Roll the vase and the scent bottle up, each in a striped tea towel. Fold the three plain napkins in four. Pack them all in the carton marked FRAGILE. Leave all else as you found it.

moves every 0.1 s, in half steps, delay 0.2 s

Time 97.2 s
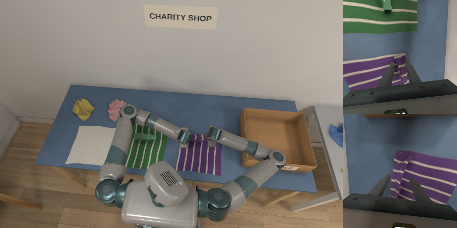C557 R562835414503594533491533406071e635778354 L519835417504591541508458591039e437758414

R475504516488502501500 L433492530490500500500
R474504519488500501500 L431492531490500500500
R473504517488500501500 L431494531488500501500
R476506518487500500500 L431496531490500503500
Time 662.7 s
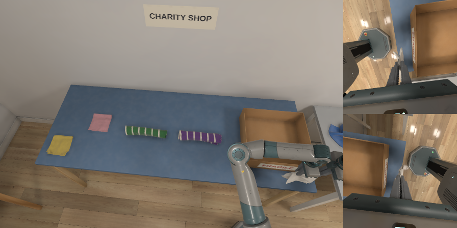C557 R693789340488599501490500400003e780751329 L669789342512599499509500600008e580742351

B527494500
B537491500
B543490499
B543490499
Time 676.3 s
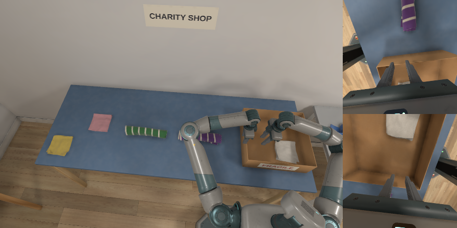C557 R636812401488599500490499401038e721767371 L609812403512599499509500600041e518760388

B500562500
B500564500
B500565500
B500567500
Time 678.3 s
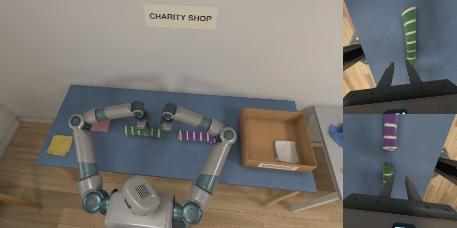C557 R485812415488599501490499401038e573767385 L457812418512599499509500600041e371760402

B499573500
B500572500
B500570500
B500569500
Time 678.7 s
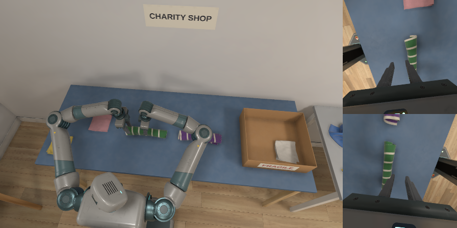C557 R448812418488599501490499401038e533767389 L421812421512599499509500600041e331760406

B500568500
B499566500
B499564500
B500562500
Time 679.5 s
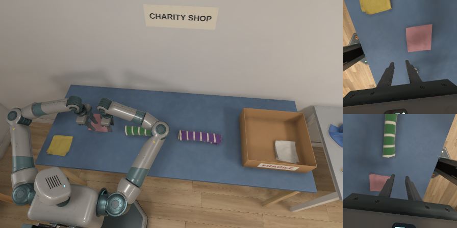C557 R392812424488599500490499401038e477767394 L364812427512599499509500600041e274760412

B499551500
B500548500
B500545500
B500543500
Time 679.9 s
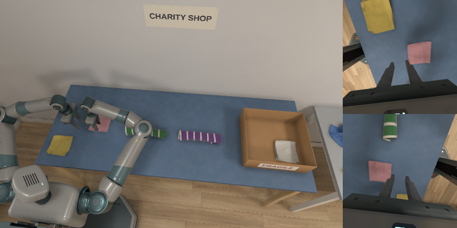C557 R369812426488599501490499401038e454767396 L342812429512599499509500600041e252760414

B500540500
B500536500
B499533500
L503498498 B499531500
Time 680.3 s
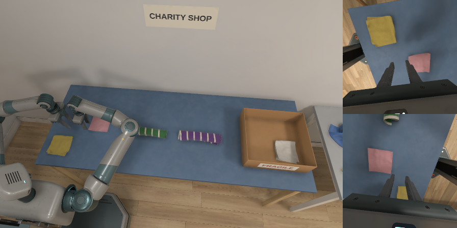C557 R352812428488599500490499401038e437767398 L324812431512599499509500600041e234760415

B500528500
B500524500
B500520500
B500517500
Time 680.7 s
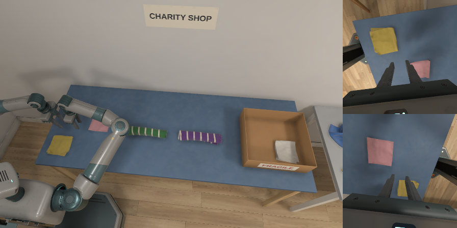C557 R339812429488599501490499401038e424767399 L312812432512599499509500600041e222760417

B500514500
B500511500
B500507500
B500504500
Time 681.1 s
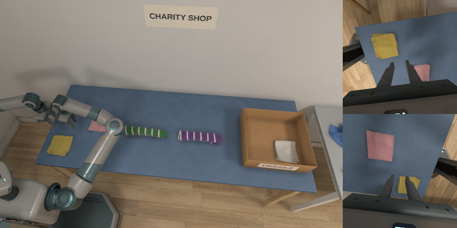C557 R333812430488599500490499401038e418767400 L306812432512599499509500600041e216760417

hold
hold
hold
hold
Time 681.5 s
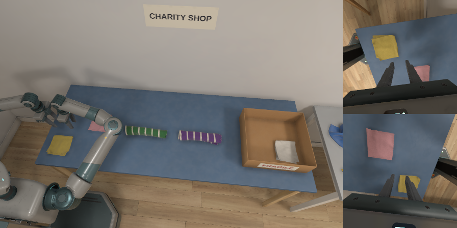C557 R332812430488599500490499401038e417767400 L305812432512599499509500600041e215760417

hold
R492504499 L492504499
R484510499 L483510500
R470518500 L471520501
R461526501 L461526501
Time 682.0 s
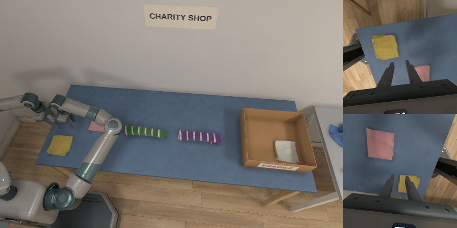C557 R331813430488599501490499401038e416768400 L304813433512599499509500600041e214760417

R454534502 L456534500500502500500
R454540502502500499503 L453538500
R454542499 L456540498
R456542498 L458544496
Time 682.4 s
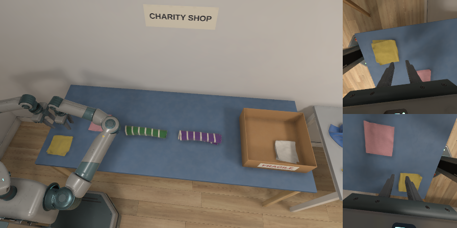C557 R325818430488599500490499401038e412770403 L297818433512599499509500600041e208763416

R459544498 L460546497
R462546499501500502500 L463546497500500500503
R463546497 L466546498
R468544497 L470544497e472524489
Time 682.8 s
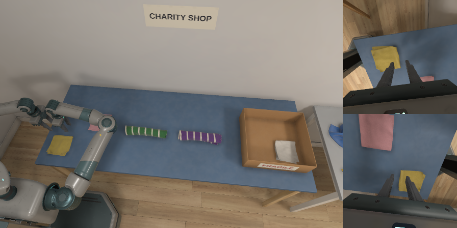C557 R316827431488599501490500401041e404775407 L289827433512599499510500600044e199771413

R475536496500500500503 L478536497
R483526497 L485526496
R493514498 L492514496
R498506497
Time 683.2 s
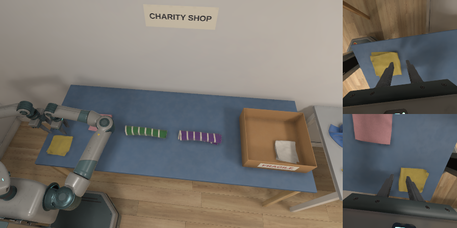C557 R311835430488599501490500401044e400779409 L284835433512599499510500600044e194774411

hold
hold
hold
hold
hold
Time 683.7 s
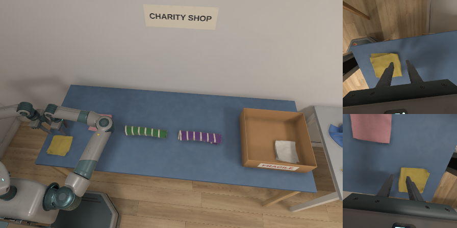C557 R310836430488599501490500401044e400780409 L283836433512599499510500600044e194775411

hold
hold
R503498498
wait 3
R500504493 L501504494
R497512490500498500497 L502512489
R494524485498496501500 L503524483497498500500
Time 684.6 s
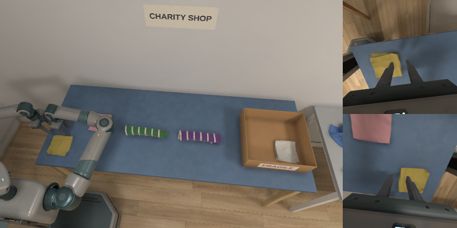C557 R310836430488599501490500401044e400780409 L284836433512599499510500600044e194775411

R491534484e497520502 L503534478497498500497
R490542483497496502500 L505542476496496501500
R491546482 L505546479496496501500
R495548486496496501500 L503548483
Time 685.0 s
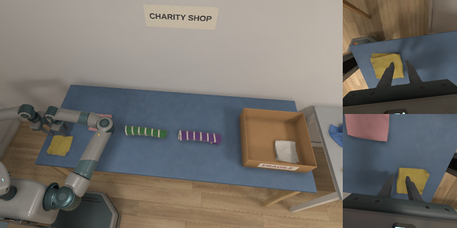C557 R309841428488599500492499400041e400783409 L284842430512599498508501600041e193778411

R498548491 L502548489497498500500
R499548496 L502546493
R499544496498498501500 L502542496
R500536497 L500536497498500501500
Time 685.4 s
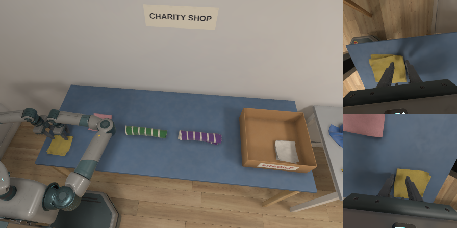C557 R308849426487599497494497400041e399788409 L284850428512599496507504600041e194782411

R502524499 L500526497
R503514498 L502514499
hold
hold
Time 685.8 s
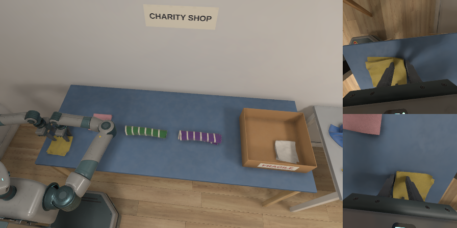C557 R308856426487599496495496400041e399793409 L284856427512599494507505600041e194787412

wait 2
R499500498 L500500497
R499502498 L500502497
R500504497 L500504497
R500504497500500500489 L503504498500500500489
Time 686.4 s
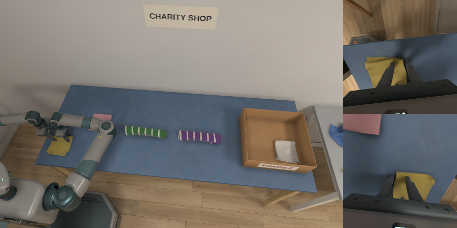C557 R308857426487599497495496400041e399793409 L284857427512599495507505600041e194787412

hold
hold
R502500499 L500500497
R502502499 L500502497
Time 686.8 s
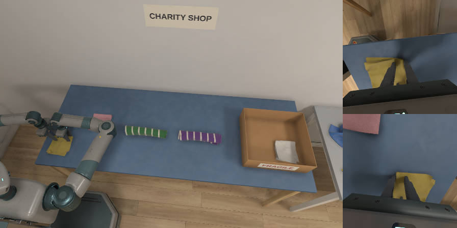C557 R308857426487599496495496400030e399794409 L284858427512599495507505600030e194788412

L500504497
R502502499500502500497 L502506499
R502504499500502500509
hold
L500504497
R500504497500498500490 L500504497500500500490
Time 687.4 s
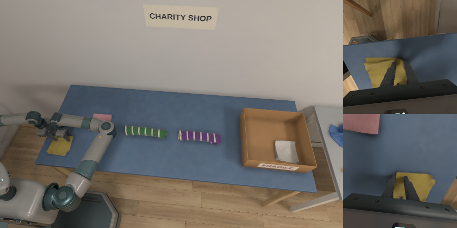C557 R308858426487599496494496400029e399794409 L284858427512599495507505600030e194788412

hold
L502504499
hold
R502502499500500500490 L502504499502500499490
hold
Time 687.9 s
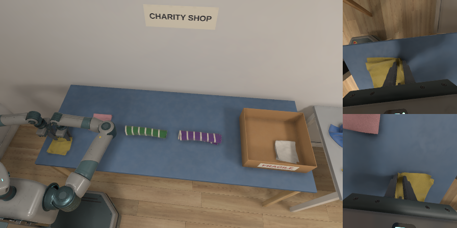C557 R308858426487599496494495400020e399794409 L284858427512599494507505600020e194788412

R500504500502500499495 L500504497500500500494
R500504497503500500495 L500504497500500500494
R500504497
hold
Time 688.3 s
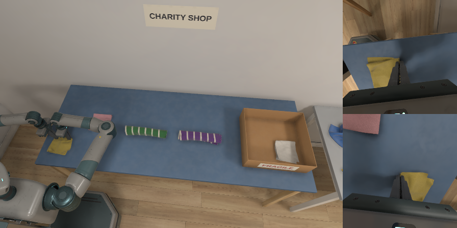C557 R308857426487599496494495400003e399794409 L285857427512599495507504600003e194788412

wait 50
R500500497 L500498497
R502494496 L500492497
R501484494 L499484496503498500500
R500474493502502499500 L500474493
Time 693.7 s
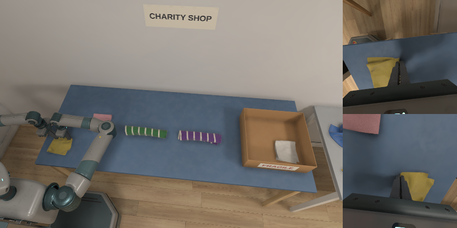C557 R308857426487599497494496400003e399794409 L285857427512599495507504600003e194788412

R500466493 L500468493504500499500
R500464493504500499500 L501464494504500499500
R501466494 L501466494
R501470494503500500500 L501468494503500500500
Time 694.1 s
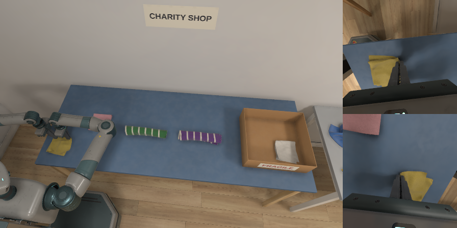C557 R308853425488599498494497400003e399791409 L284853427512599497506502600003e193785411

R501476494 L501474494503500500500
R501482494502500499500 L500480497
L500490497
R500494497
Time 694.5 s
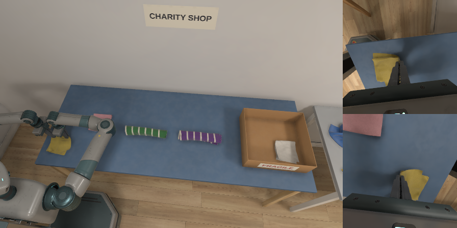C557 R308848425487599500494499400003e399788409 L284848426512599499506501600003e193783411

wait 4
L502498496
hold
L503498498
hold
hold
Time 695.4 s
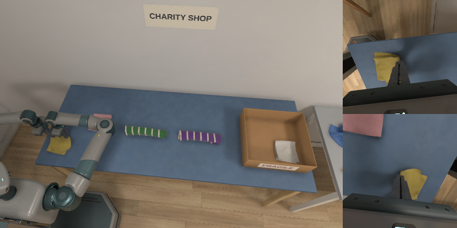C557 R307847424488599500494499400003e399787409 L284847426512599499506501600003e193782411

hold
R500490497 L502488496
R501478494501502502500 L501478494
R501462492 L501464492
R502452489 L500454490
R500444487 L502444489501502502500
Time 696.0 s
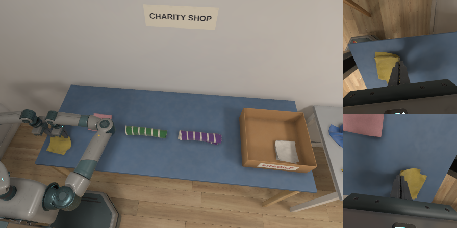C557 R307845424488599500493499400003e399785409 L284845425512599499506501600003e193781411

R502440486502502499500 L502438489
R502436486 L503436488
R502436486 L502436486500502500500
R504438485500502500500 L504436485e505462496
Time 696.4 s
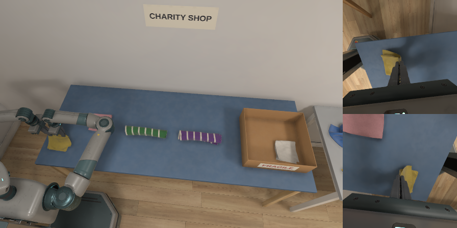C557 R308835422488599501492500400003e399779409 L284835424512599499507500600003e193775411

R505438484 L507438482500502500500e508460497
R511438482 L510438483
R516438481e510458490 L514438482500502500500
R516438481500502500500 L517438483
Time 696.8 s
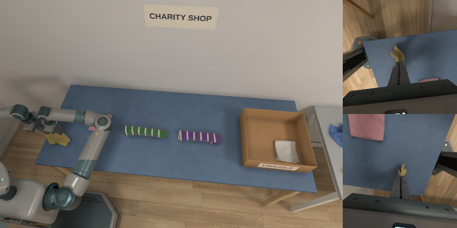C557 R308824420488599502491501400003e399772408 L285824421512599499508500600003e194767410

R517438480 L519438481
R519438481 L518438484
R518438484 L519438486500502500500
R518440487 L519438486
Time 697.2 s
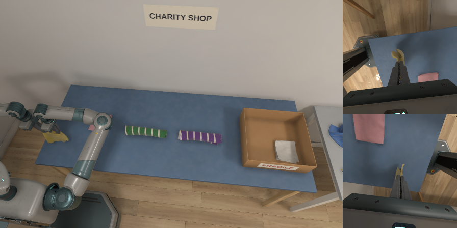C557 R311813417488599502490501400003e401764406 L288813419512599499509500600003e197761410

R518438487 L518438487
R518438487 L517438490
R516438488 L517440490
R516442491 L517440490e522462496
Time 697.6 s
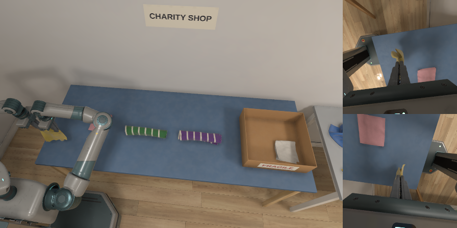C557 R314802414488599502490501400003e403758404 L291802417512599499510500600003e201754410

R517446493 L516446491
R512456493e507466485 L512456493
R511466494500502500500e508466484 L511468494
L506480495
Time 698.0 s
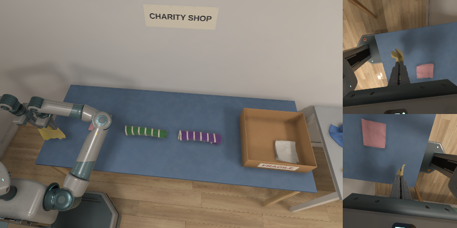C557 R317792413488599502490500400003e404752401 L294792415512599499510500600003e205748409

hold
hold
hold
R500498497
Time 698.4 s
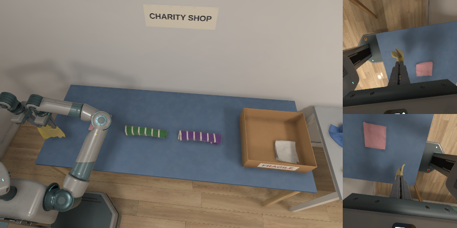C557 R318788413488599502490500401003e405749400 L295788415512599499510500600003e206746409

hold
hold
hold
hold
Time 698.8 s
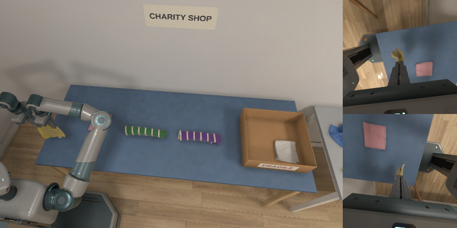C557 R318788413488599502490500401003e405749400 L295788415512599499510500600003e206746409

hold
hold
hold
hold
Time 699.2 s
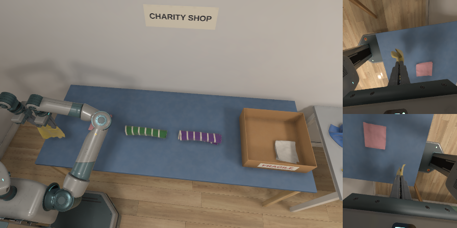C557 R318788413488599502490500401003e405749400 L295788415512599499510500600003e206746409

hold
hold
B500497500
B500494500
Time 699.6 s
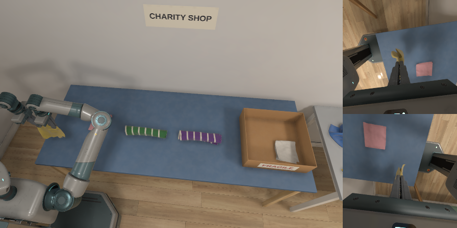C557 R318788413488599502490500401003e405749400 L295788415512599499510500600003e206746409

L503498498 B500490500
B500486500
B500482500
B500479500
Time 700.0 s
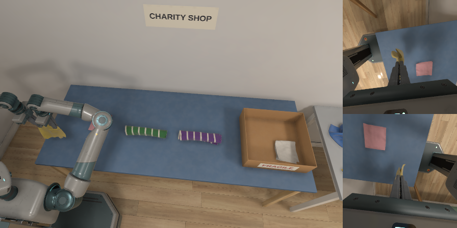C557 R321788413488599502490500401003e409749399 L298788415512599499510500600003e210746409

B500476500
B500472500
B500468500
B500465500
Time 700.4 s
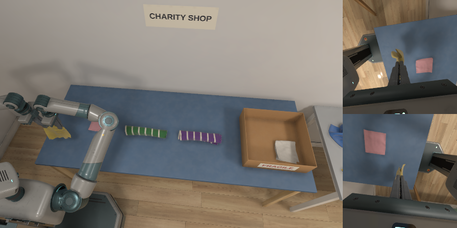C557 R329788412488599502490500401003e416749399 L306788414512599499510500600003e217746408

B501462500
B501459500
B500456500
B500453500
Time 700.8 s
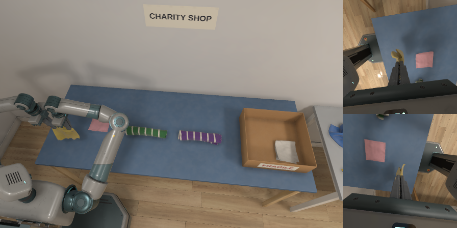C557 R344788410488599502490500401003e432749397 L321788412512599499510500600003e232746407

B500450500
B500447500
B500445500
B501443500
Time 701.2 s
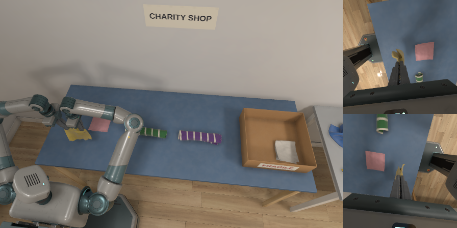C557 R364788408488599502490500401003e452749395 L341788410512599499510500600003e253746404

B501440500
B500437500
B500435500
B500434500
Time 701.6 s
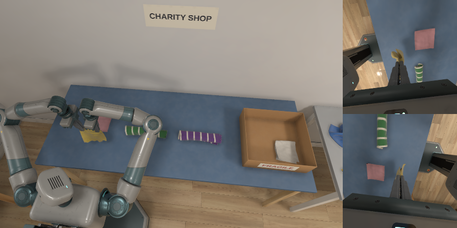C557 R393788406488599502490500401003e484749392 L370788408512599499509500600003e285746401

B500433500
B500431500
B501429500
B501428500
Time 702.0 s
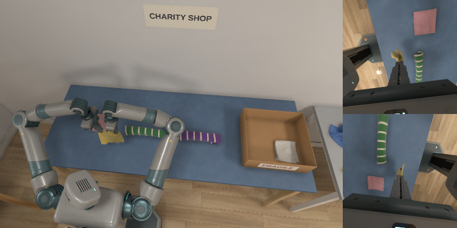C557 R419788403488599502490500401003e506749390 L396788405512599499510500600003e307746399

B500427500
B500426500
B500425500
B500425500
